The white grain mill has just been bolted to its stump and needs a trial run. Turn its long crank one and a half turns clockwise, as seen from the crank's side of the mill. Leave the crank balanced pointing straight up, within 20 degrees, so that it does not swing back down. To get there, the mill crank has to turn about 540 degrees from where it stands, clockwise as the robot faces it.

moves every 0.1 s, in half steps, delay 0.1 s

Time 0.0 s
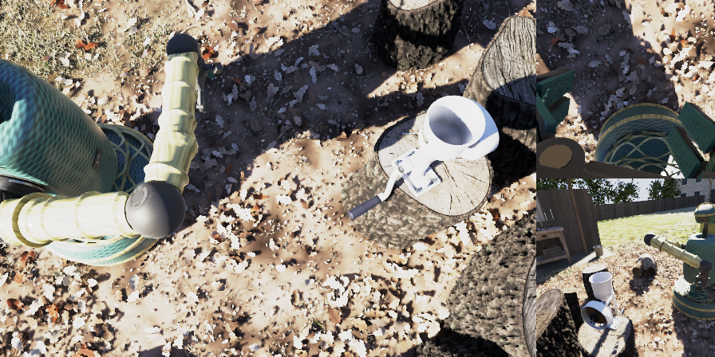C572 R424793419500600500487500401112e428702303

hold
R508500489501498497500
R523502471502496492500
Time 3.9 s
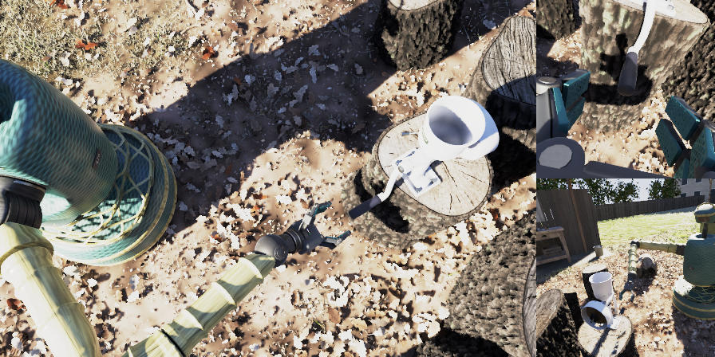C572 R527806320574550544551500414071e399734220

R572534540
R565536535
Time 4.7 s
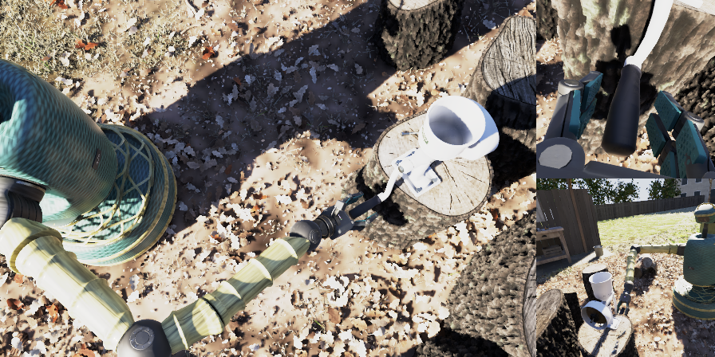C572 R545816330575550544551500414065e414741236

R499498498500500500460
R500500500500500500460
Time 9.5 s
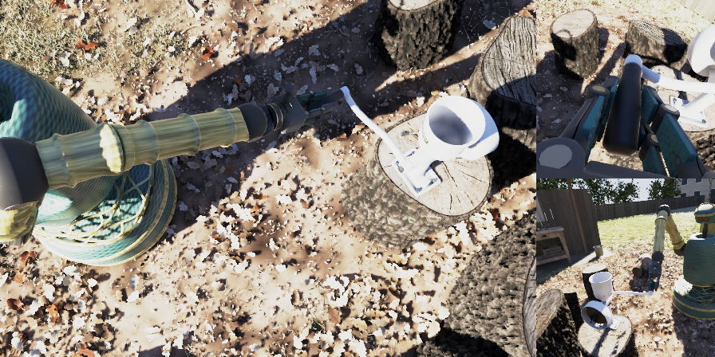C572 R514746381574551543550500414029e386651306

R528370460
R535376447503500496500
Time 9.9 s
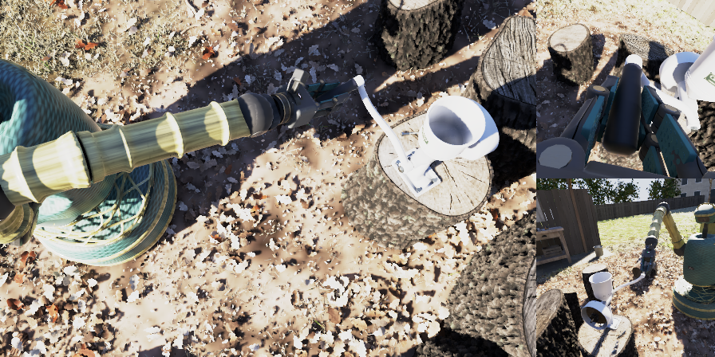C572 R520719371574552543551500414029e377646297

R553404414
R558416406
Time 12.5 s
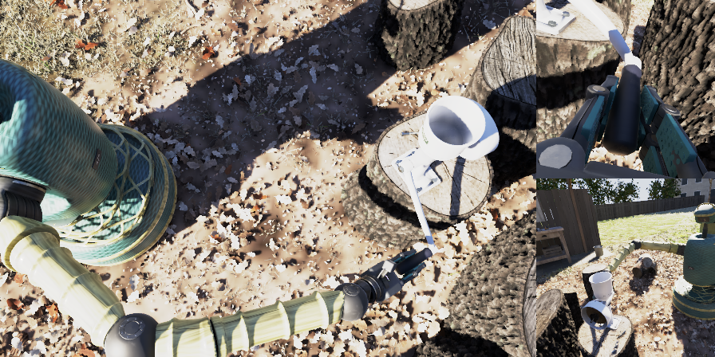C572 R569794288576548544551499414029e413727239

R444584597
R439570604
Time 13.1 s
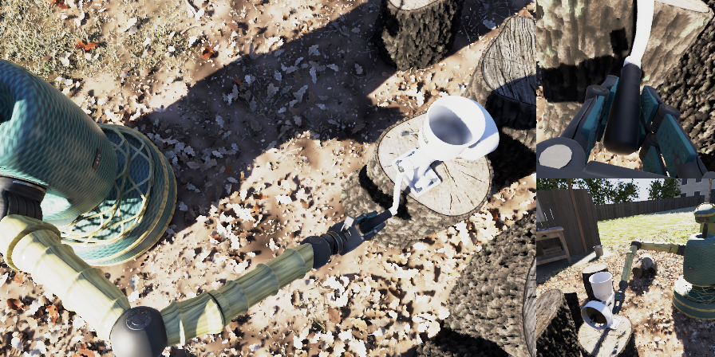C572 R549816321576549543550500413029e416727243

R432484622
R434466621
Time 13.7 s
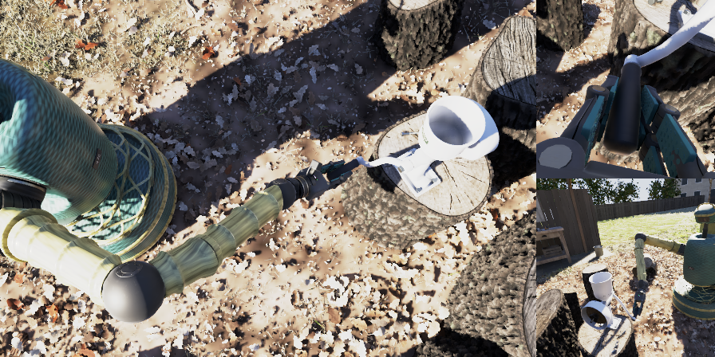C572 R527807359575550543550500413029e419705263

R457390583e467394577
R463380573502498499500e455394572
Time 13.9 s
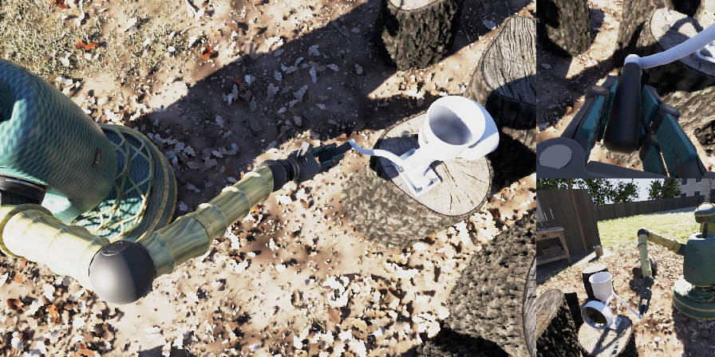C572 R521797369575550543550500413029e417695271

R471372559
R478366547
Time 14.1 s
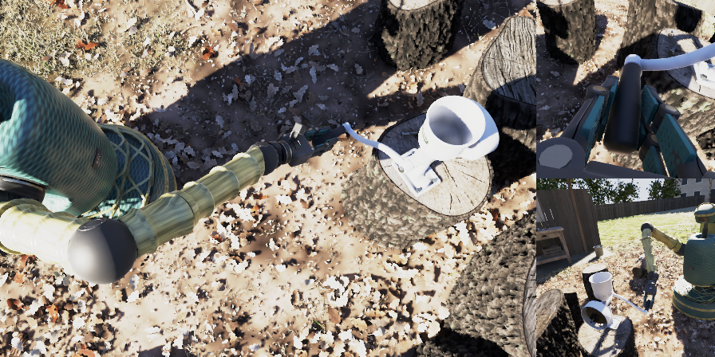C572 R516781378575551543550500414029e409677283

R486360533
R494356519
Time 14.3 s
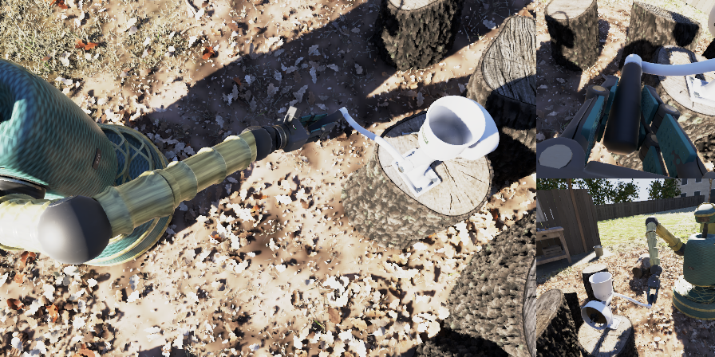C572 R514771381574551544550500414029e405671287

R503354505
R511356492
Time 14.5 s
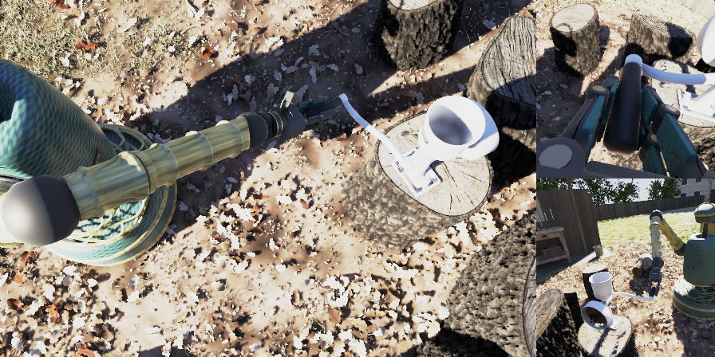C572 R513752382574551544551500414028e391656295

R519360476
R526364465
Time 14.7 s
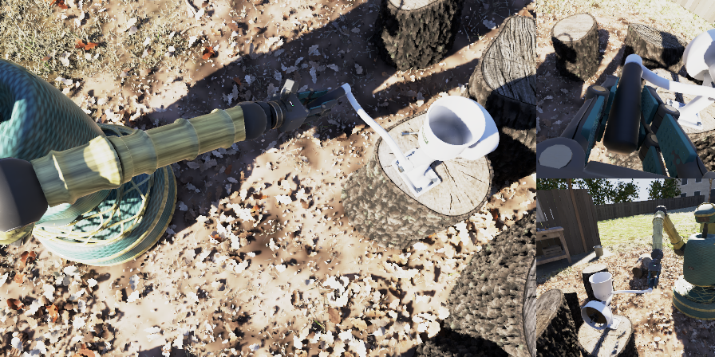C572 R515737380574551544551500414028e383649299

R533368452
R540376439
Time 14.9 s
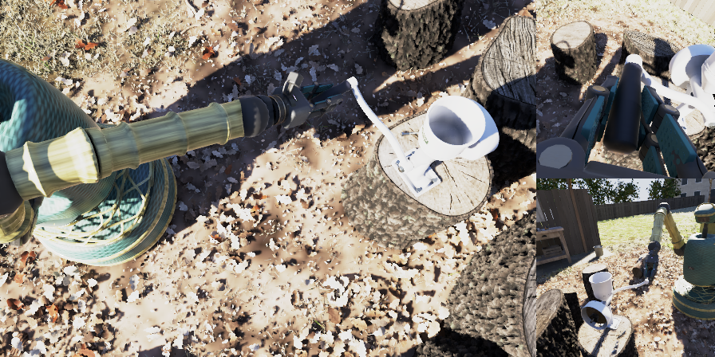C572 R518724374574551544551500414028e377645300

R546386427
R552396417e491496487
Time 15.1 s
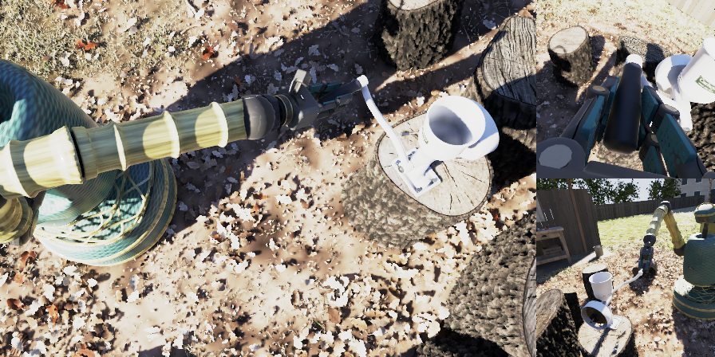C572 R521715368574551544551500414029e375644300

R557408409
R562422402
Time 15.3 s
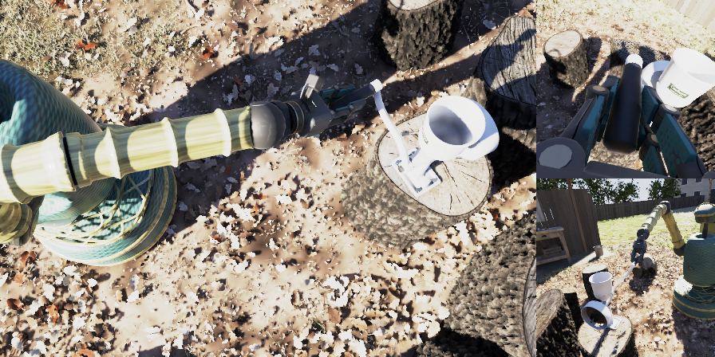C572 R527705359574551544551500414029e374644299

R564436396
R561452403
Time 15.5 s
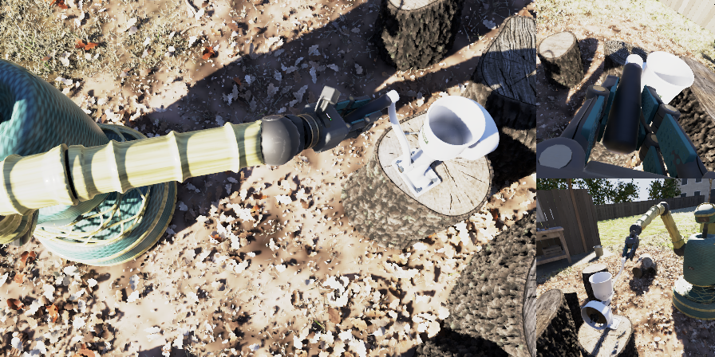C572 R534699348573551544552500414029e375645296

R552468417
R543478433
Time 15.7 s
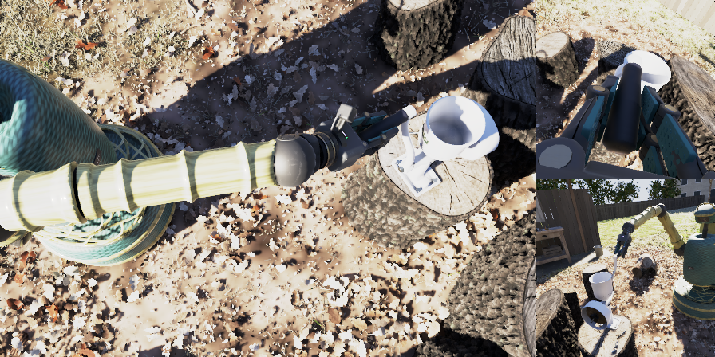C572 R540696337573551545552501414029e379648291

R529482457
R513486482
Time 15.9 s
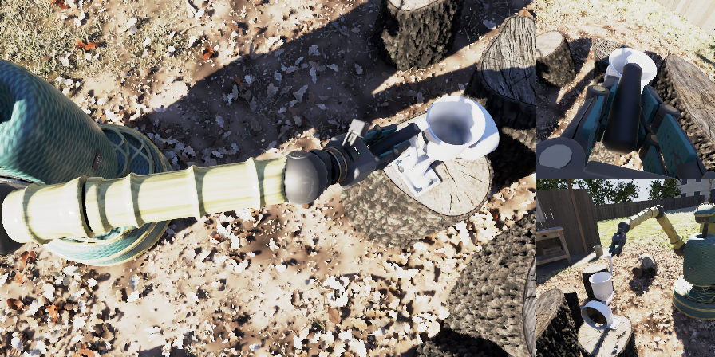C572 R544695331574551545551501414029e382651287

R504486498
hold
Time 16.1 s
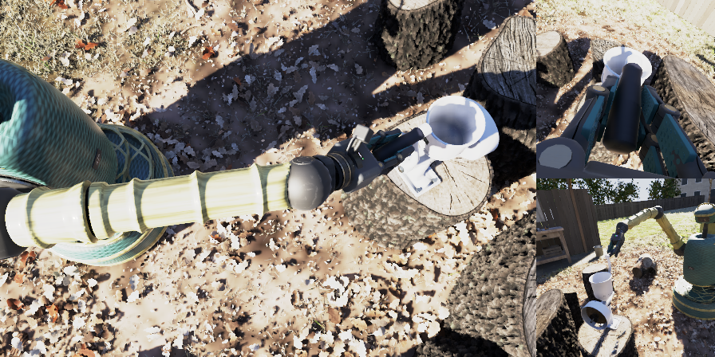C572 R544695329574551544551500414029e383652286

hold
R502490504501502497533
hold
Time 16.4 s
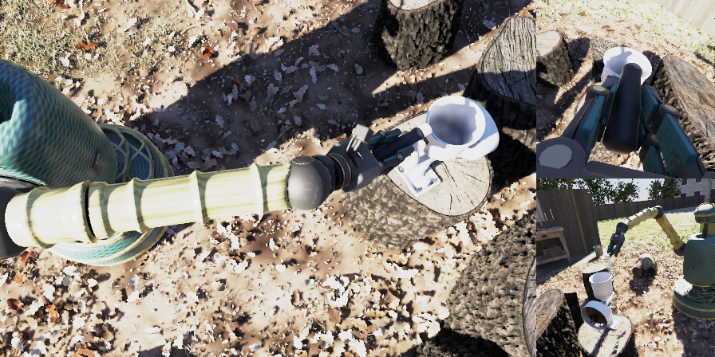C572 R544695329574551544551500414029e383652286

R501492502
hold
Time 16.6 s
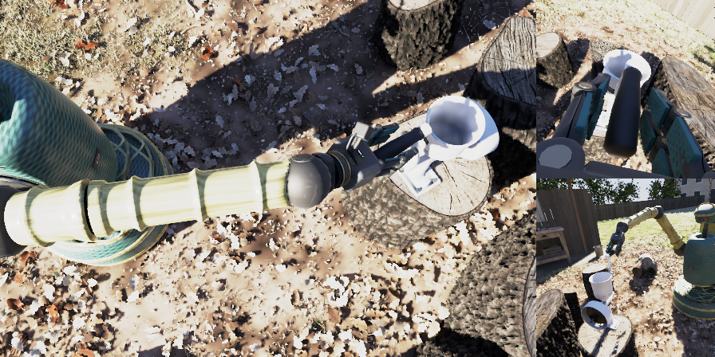C572 R545694330574550544551500414062e383652287

hold
R500498500
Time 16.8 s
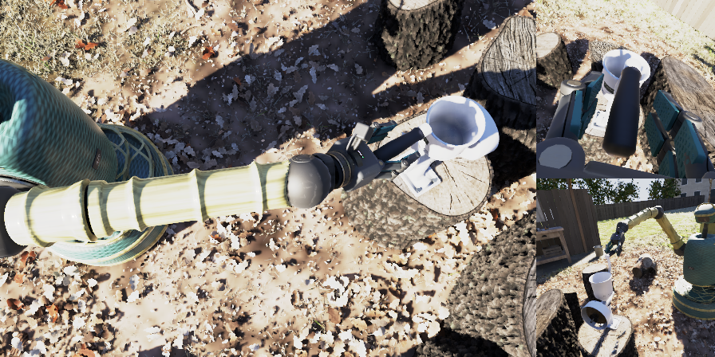C572 R545694330575550544551500414062e383652286

R493494495500500500540
R477484487500500500540
R457470476500500500540
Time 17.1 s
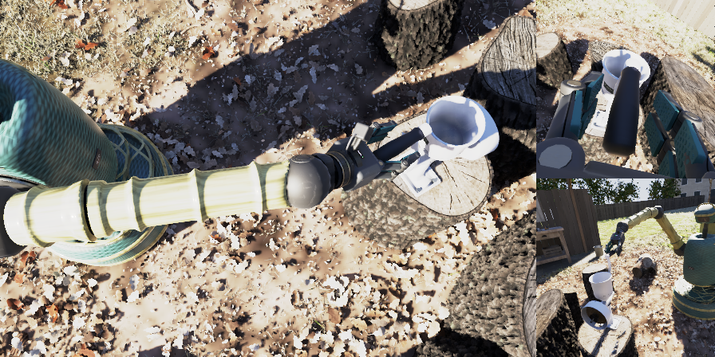C572 R544693329575550544551500414073e381651285

R443460467500500500528
R436456462
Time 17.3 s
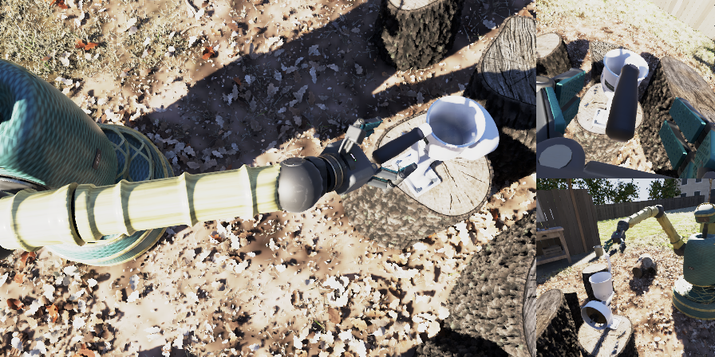C572 R540691327575550544551500414103e378649284

R435454460
R441458467
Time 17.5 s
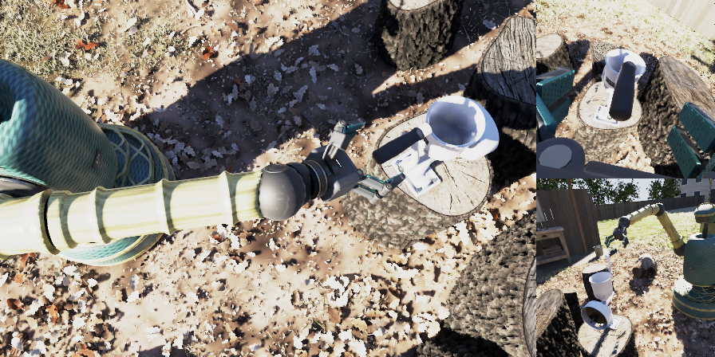C572 R533686323575549544550500414112e371646281

R453468473e450478493
R471482484e468486499
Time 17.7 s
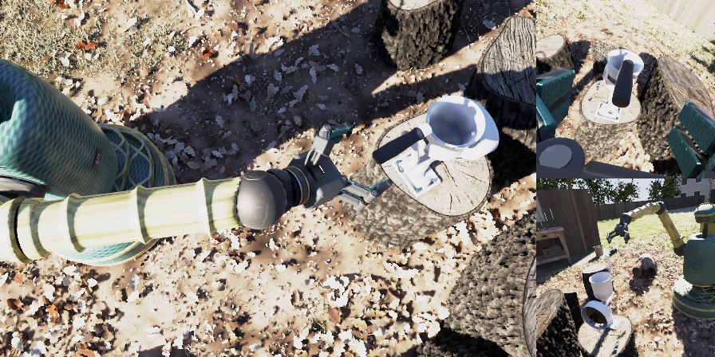C572 R525680318575549544551500414112e362642278

R487490493
hold
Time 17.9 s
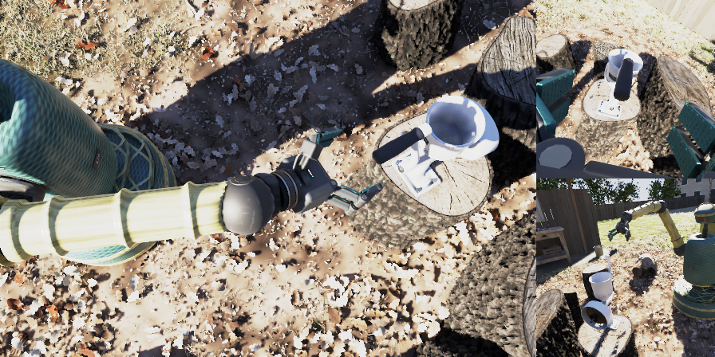C572 R523679317575549544551500414112e360641278

hold
hold
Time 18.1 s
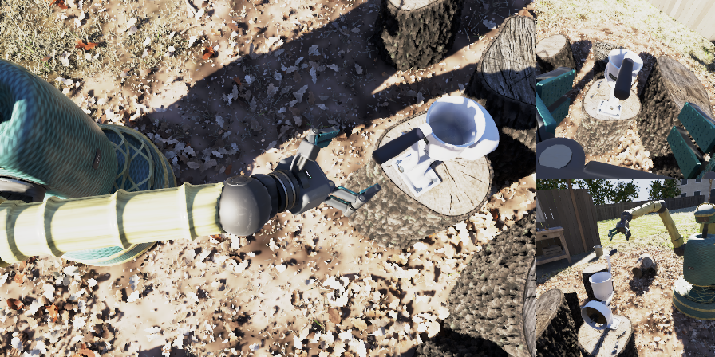C572 R522679316575550544551500414112e360641278

hold
hold
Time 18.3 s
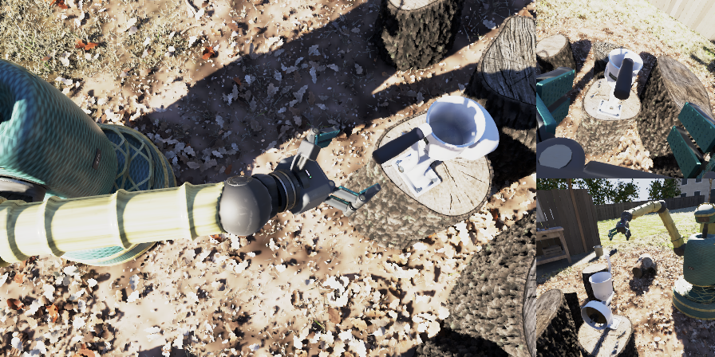C572 R522679316575550544551500414112e360641278

hold
hold
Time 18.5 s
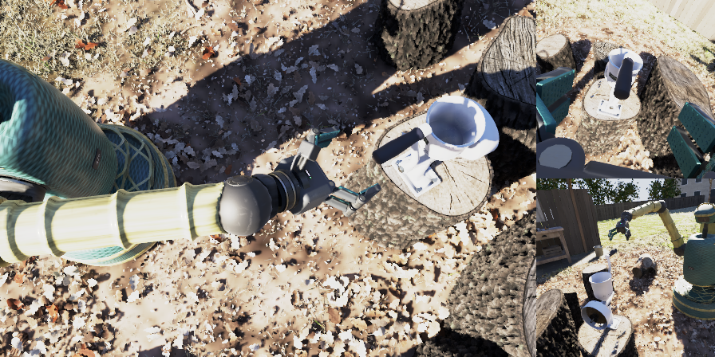C572 R522679316575550544551500414112e360641278

hold
hold
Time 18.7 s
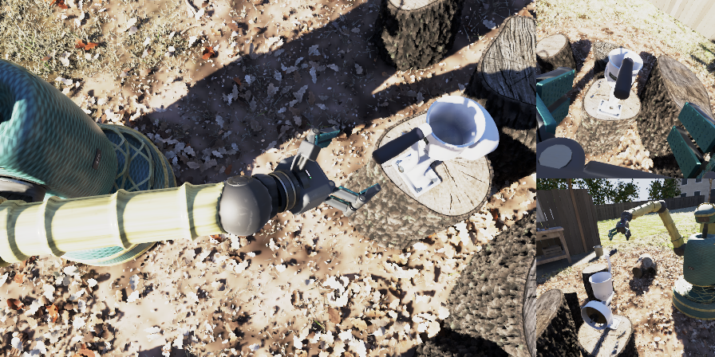C572 R522679316575550544551500414112e360641278

hold
hold
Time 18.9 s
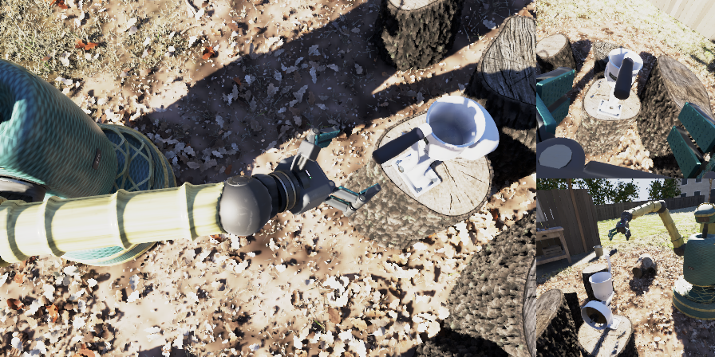C572 R522679316575550544551500414112e360641278

done
